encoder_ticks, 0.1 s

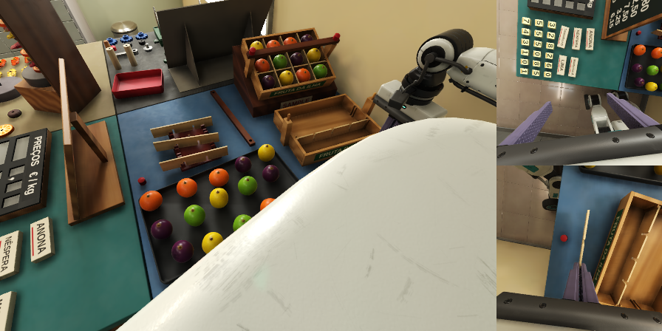R joints 111 124 -110 113 -102 92 -86, 198 -578 57, 0 0 -100, 97 -23 0, 3. L joints 129 57 -104 117 117 -98 59, 364 249 280, 0 0 -100, 0 -100 0, 128. Torso joints 348. Base. Head -42 52. Camera 126 -50 510, 46 -41 -79, -67 -74 0
3307,3457,793,3331,889,3091,1073,3,3519,2701,868,3374,3383,929,2717,128,348,0,0,2048,1571,2640

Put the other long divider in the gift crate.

3338,3388,822,3300,914,3150,1119,0,3518,2701,867,3374,3383,929,2716,128,349,0,0,2048,1572,2640
